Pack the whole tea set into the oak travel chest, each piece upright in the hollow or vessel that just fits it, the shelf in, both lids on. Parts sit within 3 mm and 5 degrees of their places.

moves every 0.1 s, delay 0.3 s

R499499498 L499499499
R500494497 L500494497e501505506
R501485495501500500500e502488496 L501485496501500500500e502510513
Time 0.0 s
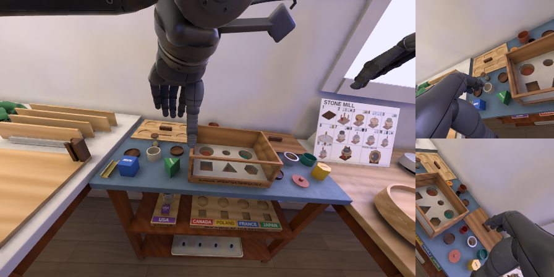C533 R597508322500600500464500593096t515488623i521606624m504606625r487607622l472604602e628516252 L495535314500600500536500407096t515512623i521394624m504394625r487393622l472396602e435503253 E478516

R501476494e503478493 L501475495e505511517
R500472495e503471493 L500472496501500500500e508509516
R499475499e503470494 L499476499e510508513
R498482503e503475496 L498485502e511511512
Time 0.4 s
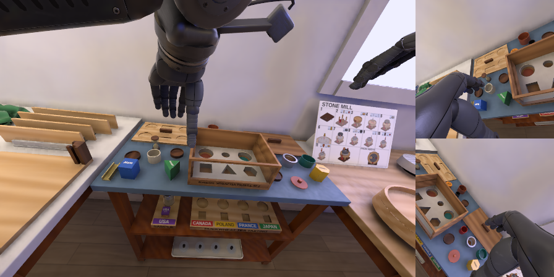C532 R597508323500600501464500593096t515488623i521606624m504606625r487607622l472604602e627518253 L495535315500600501536501407096t515512623i521394624m504394625r487393622l472396602e435509257 E478516

R497493505499500500500e502486500 L498495503499500500500e511520513
L498501502e509520511
R499501501 L498502501499500500500
L499498499
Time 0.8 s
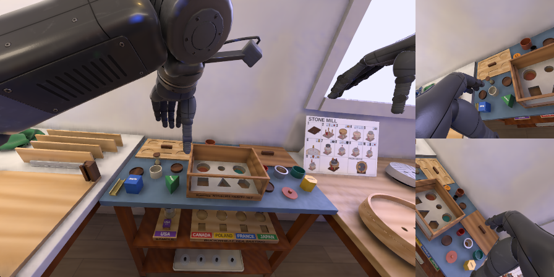C529 R593513333500600501463500593096t515488623i521606624m504606625r487607622l472604602e625520261 L491540324500600501537501407096t515512623i521394624m504394625r487393622l472396602e434525270 E478516

hold
hold
R499498498 B501499498
B507494488
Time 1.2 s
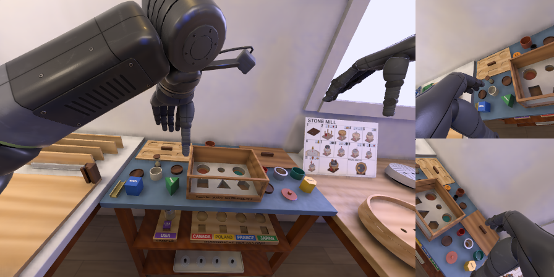C529 R592514334500600500463500593096t515488623i521606624m504606625r487607622l472604602e625519261 L490541325500600499537500407096t515512623i521394624m504394625r487393622l472396602e436531273 E478516

B517485472
B528475455
B536467443
B539462436
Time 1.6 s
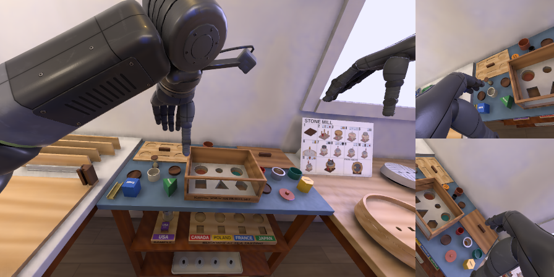C528 R592514334500600500463500593096t515488623i521606624m504606625r487607622l472604602e625519263 L490541325500600500537500407096t515512623i521394624m504394625r487393622l472396602e436531273 E478516

B540461434
B538463436
B532470446
B524477458
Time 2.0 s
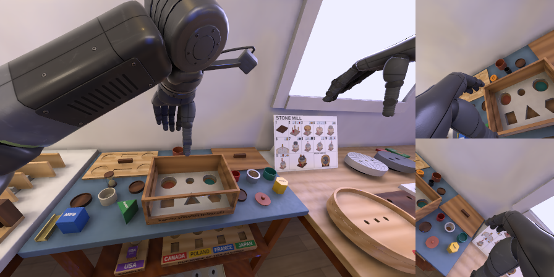C529 R593515334500600500463500593096t515488623i521606624m504606625r487607622l472604602e625519261 L491542325500600499537500407096t515512623i521394624m504394625r487393622l472396602e437531273 E478516

B515487475
hold
hold
hold
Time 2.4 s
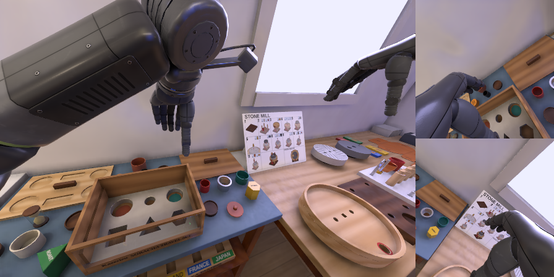C529 R592514333500600500463500593096t515488623i521606624m504606625r487607622l472604602e623519259 L490541324500600499537500407096t515512623i521394624m504394625r487393622l472396602e434531270 E478516

hold
hold
hold
hold
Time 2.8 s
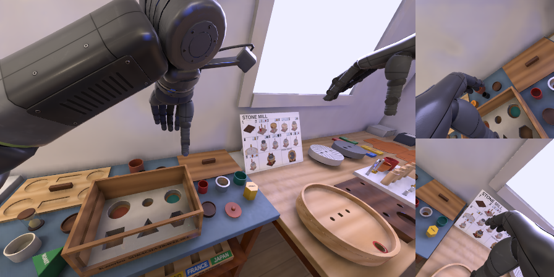C528 R592514334500600500463500593096t515488623i521606624m504606625r487607622l472604602e626519261 L490541325500600500537500407096t515512623i521394624m504394625r487393622l472396602e436531274 E478516

hold
R499498498 L499499498 E501501
E514510
E540529
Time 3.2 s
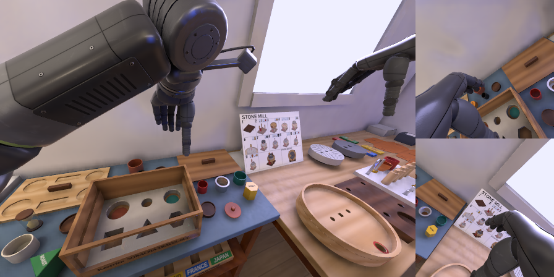C529 R592514334500600500463500593096t515488623i521606624m504606625r487607622l472604602e625519261 L490541325500600500537500407096t515512623i521394624m504394625r487393622l472396602e436531273 E478516

E568548
L499498498 E583559
E574552
E547534
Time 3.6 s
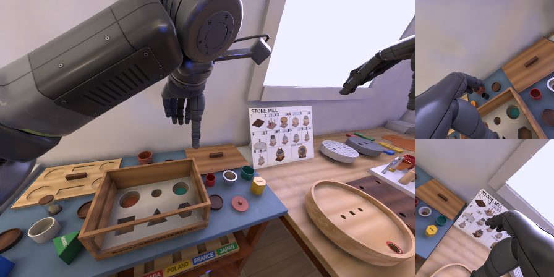C535 R605512322500600500475500597096t515488623i521606624m504606625r487607622l472604602e628517246 L503539326500600500524500403096t515512623i521394624m504394625r487393622l472396602e442529282 E485522

hold
hold
hold
hold
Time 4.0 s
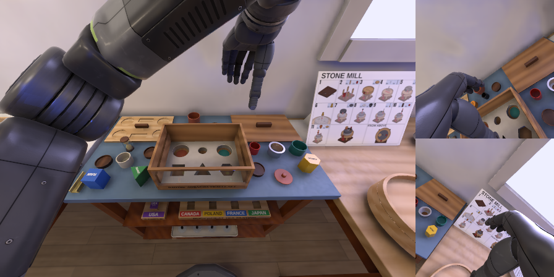C545 R625509296500600500500500600096t515488623i521606624m504606625r487607622l472604602e629513216 L526536325500600500500500400096t515512623i521394624m504394625r487393622l472396602e457525296 E499532

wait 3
Ri499500500m500490500r500497501
Ri497500500m500466493r500476499l501488505
Ri495500500m501445471r501442481l504457504
Ri495500500m502452457r502441455l507438480
Rm502475462r502464451l505451456
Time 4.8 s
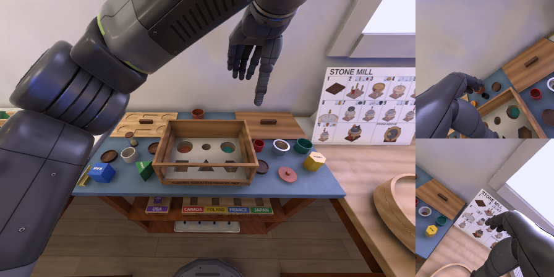C546 R626509295500600500500500600096t515488623i520606624m504599625r487604622l472604603e629513215 L527536325500600500499500400096t515512623i521394624m504394625r487393622l472396602e457525297 E500532

Rm501493481r501490469l503480458
Rm500498493l500499477
Rm500500495r501500498l501500495
Rm500500496r501500498l501500498
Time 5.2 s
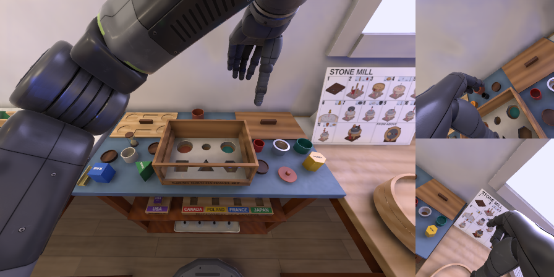C546 R626509295500600500500500600072t515488623i515605624m506545584r489540581l478540584e629513215 L527536325500600500499500400096t515512623i521394624m504394625r487393622l472396602e457525297 E500532

Rl501500498
Rr500500498l500501497
Rr500500498l500500499
Rl500500499 Li499500500m500504500
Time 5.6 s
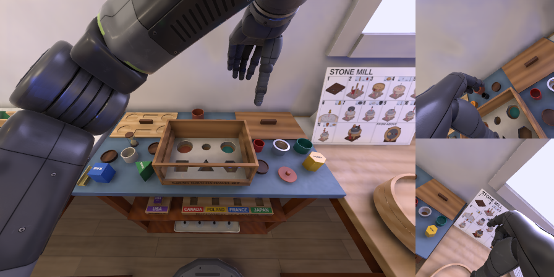C546 R626509295500600500500500600072t515488623i515605624m506544575r490539570l479538562e629513215 L527536325500600500499500400096t515512623i521394624m504394625r487393622l472396602e457525297 E500532

Rr500500498 Li498500500m500524497r500516501l500505502
Li496500500m501550480r500544493l502529507
Rr500501499 Li495500500m502554456r502562465l506557491
Lm502533457r503547448l507557463
Lm501511475r502518458l504531455
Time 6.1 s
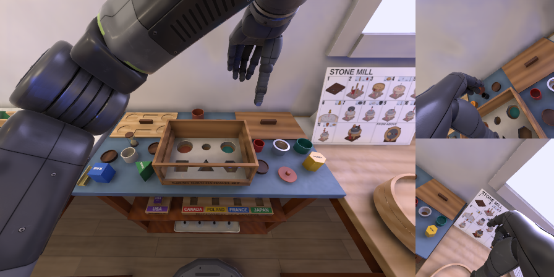C546 R626509295500600500500500600072t515488623i515605624m506544575r490539567l479539559e629513215 L527536325500600500499500400094t515512623i520394624m504411624r487404623l472400604e457525297 E500532

Lm500502493r501503482l501507468
Lm500501495l500500490
Lr500500496l501500495
hold
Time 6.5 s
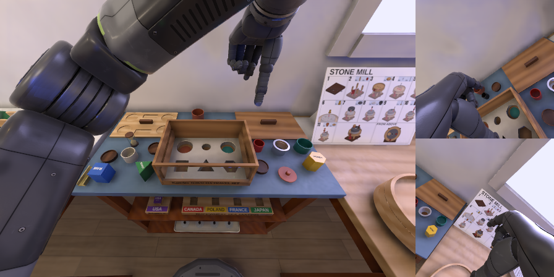C546 R626509295500600500500500600072t515488623i515605624m506544575r490540566l479539559e629513215 L527536325500600500499500400071t515512623i515396624m506456579r490460571l478462567e457525297 E500532

Lr500500498l500500498
Lr500500499
R499499498
R501501498
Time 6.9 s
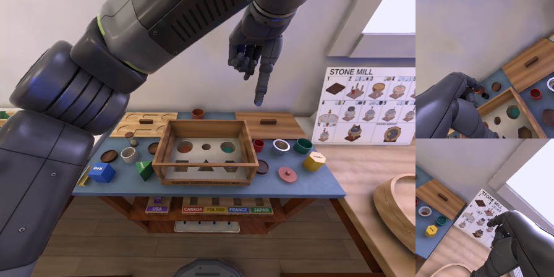C546 R626509295500600500500500600072t515488623i515605624m506544575r490540566l479539559e629513215 L527536325500600500499500400071t515512623i515396624m506456574r490460567l479461560e457525297 E500532

R504504497 Ll500499500
R508507496500501501500e504507495
R511511494e505510493
R514516493500501501500e506513492
R515521494499501501500e507518492
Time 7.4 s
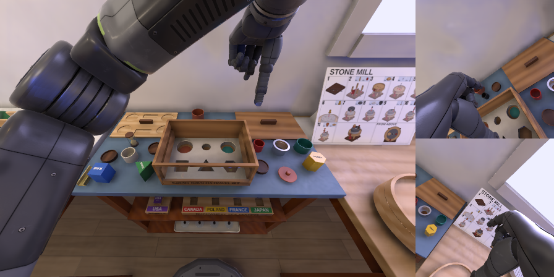C546 R627511295500600500501500600072t515488623i515605624m506544575r490540566l479539559e630515215 L527536325500600500499500400071t515512623i515396624m506456574r490460566l478461559e457525297 E500532

R516525495499501502500e508520492
R515529496499500502500e509523493 L499499499
R514533498499498502500e509526493
R510536501499497502500e509528497
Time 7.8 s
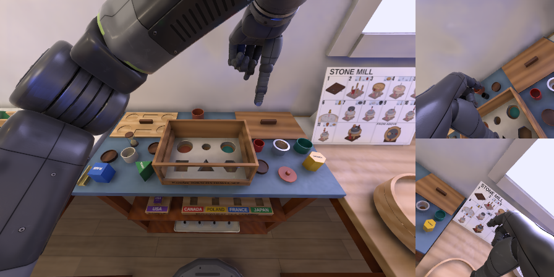C546 R633517293498600499502501600072t515488623i515605624m506544575r490540566l479539559e631519212 L527536325500600500499500400071t515512623i515396624m506456574r490460566l478461560e457525297 E500532

R506539504499495502500e509530500
R500541508499494502500e509531504
R494541512498492501500e508530508
R488540516499490501500e507529512
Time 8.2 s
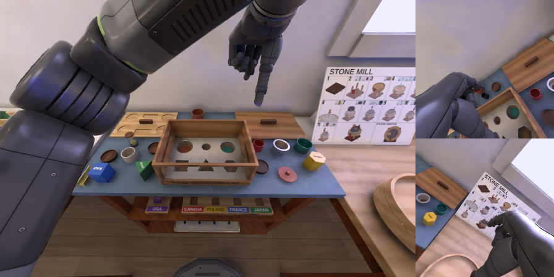C546 R638531293495600498499502600072t515488623i515605624m506544575r490540566l479539559e635529209 L527536325500600500499500400071t515512623i515396624m506456574r490460566l478461560e457525297 E500532

R482539519499488500500e506529517
R475536521499487499500e504525518
R470531523499486498500e504521523
R466528523500485497500e502517524
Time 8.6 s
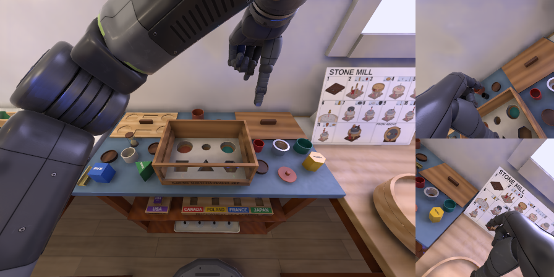C546 R635551299493600495485504599072t515488623i515605624m506544575r490540566l479539559e639544214 L527536325500600500499500400071t515512623i515396624m506456574r490460566l478461560e457526297 E500532

R463522523501484496500e500513525
R462519521501484495500e500510525
R462514519501485494500
R463511517502485493500e497507528
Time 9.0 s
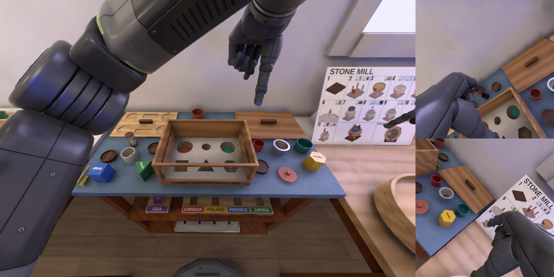C546 R624561307497600494468505595072t515488623i515605624m506544575r490540566l479539559e639550220 L527535324500600500499500400071t515512623i515396624m506456574r490460566l478461560e457525296 E500532

R464509515502486492500e497501524
R468505512502487493500e497490517 Le502500501
R471503509502488493500e498489514
R475502507502489494500e497491514
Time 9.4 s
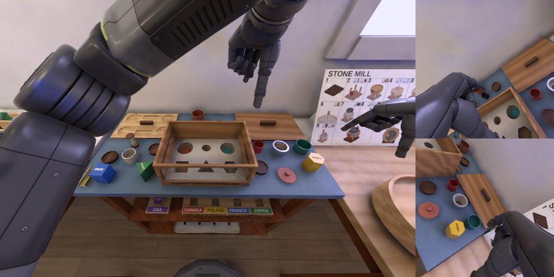C545 R610568316507600496449508586072t515488623i515605624m506544575r490540566l479539559e639555232 L527537325500600500499500400071t515512623i515396624m506456574r490460566l478461560e457526297 E500532

R478502505501491494500e497494513
R483500504501493495500e498494509
R487500502501495496500
R492499501501497497500
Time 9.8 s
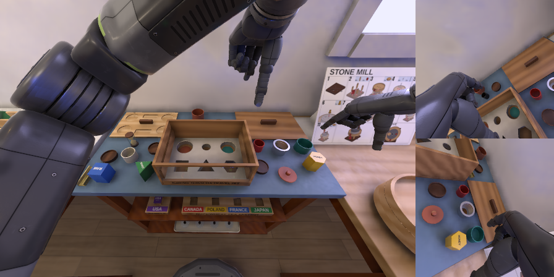C546 R600569320517599500437511577072t515488623i515605624m506544575r490540566l479539559e637550238 L527536324500600500499500400071t515512623i515396624m506456574r490460566l478461560e458525297 E500532

hold
R498499499
hold
R499499499
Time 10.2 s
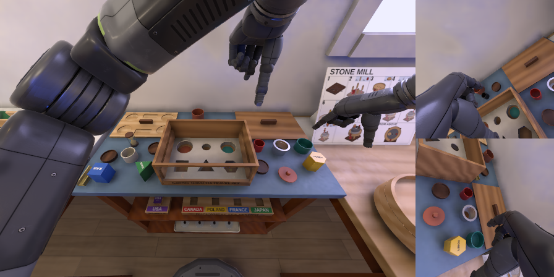C546 R596569321522597502433514573072t515488623i515605624m506544575r490540566l479539559e636549242 L527536324500600500499500400071t515512623i515396624m506456574r490460566l478461560e458525296 E500532

hold
hold
hold
R498498499
R498497498
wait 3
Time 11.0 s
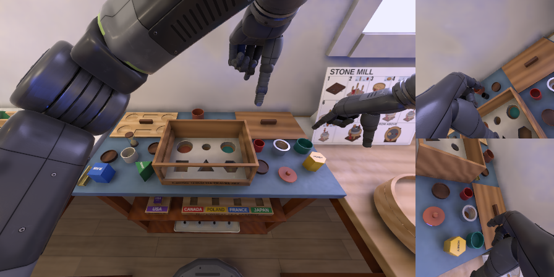C546 R595570321522598502433514573072t515488623i515605624m506544575r490540566l479539559e636549242 L527536324500600500499500400071t515512623i515396624m506456574r490460566l478461560e458525296 E500532

hold
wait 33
L488504498499500500500t500496501i500504501e488498501
L477509496t500490501i500510501e474498502
L461516495498501501500t500488501i500512500e455496501
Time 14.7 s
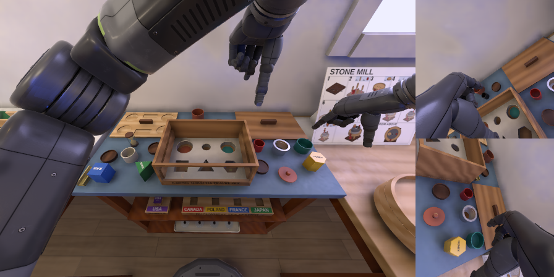C546 R595569321522598502433514573072t515488623i515605624m506544575r490540566l479539559e636549242 L527536324500600500499500400071t515512623i515396624m506456574r490460566l478461560e458525296 E500532

L452521493497501501500t500487500i500508499e445496498
L446524493496501501500t500488500i500509499e438492492
R499498499 L446524492495501501500t500495500i500504500e440490485
L446523492495501502500t500486500i500516500m500500498r500500498l501500498e441491481
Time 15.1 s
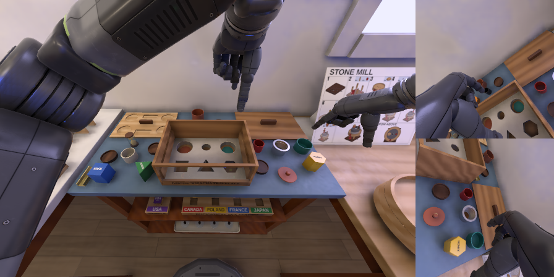C546 R595569321522598502433514573072t515488623i515605624m506544575r490540566l479539559e636549242 L517541323499600498499498400053t515501624i515409626m506456574r490460566l478461560e448525297 E500532

L447525492495501502500t500496500i500503500m501500500r500500499l501500500e445504483
L447523493496501501500t500489499i500511499m500500499r500500499l500500499e451512484
L446525493496501501500t500503500i500495500m500500501r500500501l500500501
L446525493496500501500
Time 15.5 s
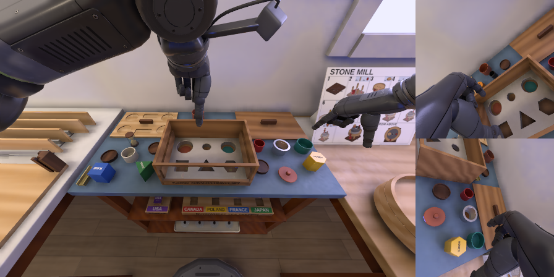C546 R595569321522598502433514573072t515488623i515605624m506544575r490540566l479539559e637549242 L493552320497600492497492400032t515487624i515422625m506456573r490460565l479461558e418522291 E500532

L446524493496500502500
L446524492496501502500
L446524492496501502500
L446525493496501502500e460520465
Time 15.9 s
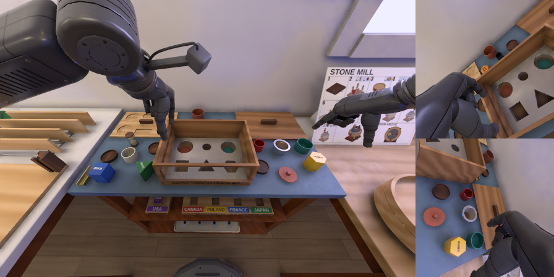C546 R595569321522598502433514573072t515488623i515605624m506544575r490540566l479539559e637549242 L475561318496599487497487401036t515488624i515418625m506456574r490460566l479461559e403529285 E500532

L446525493496501502500
L446525493496501501500
L447525493496501501500
L447525493497501501500
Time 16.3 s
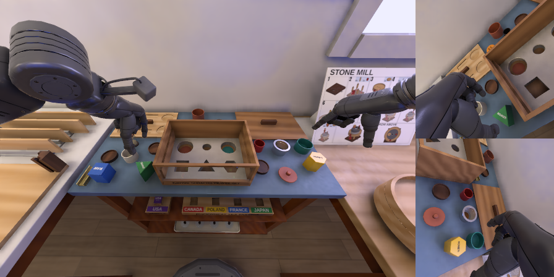C546 R596569321522598502433514573072t515488623i515605624m506544575r490540566l479539559e637549242 L454571315493598482496481402038t515489624i515417625m506456574r490460566l479461559e386538274 E500532

L448523493497501502500
L454521493497500502500
L462517494497500501500
L473512496498500501500
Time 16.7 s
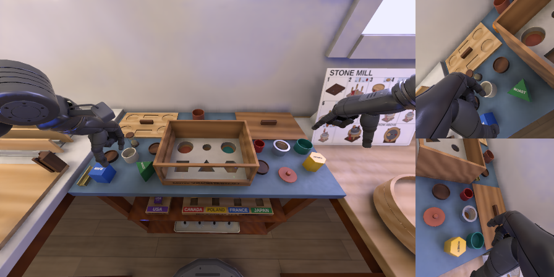C545 R596570321522598502433514573072t515488623i515605624m506544575r490540566l479539559e637549242 L430583313491597476495476403038t515489624i515417625m506456574r490460566l479461559e372548253 E500532

L482507497
L491503499
hold
hold
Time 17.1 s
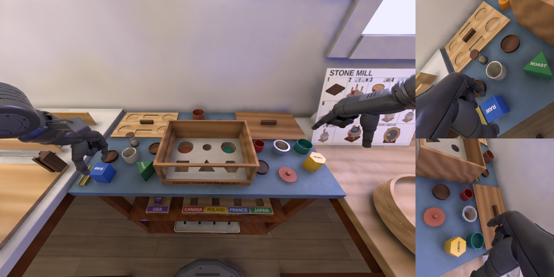C545 R596570321522597502433514573072t515488623i515605624m506544575r490540566l479539559e637549242 L419588311490596473495473404038t515489624i515417625m506456574r490460566l479461559e369551246 E500532

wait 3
L500498498
hold
L500498498
hold
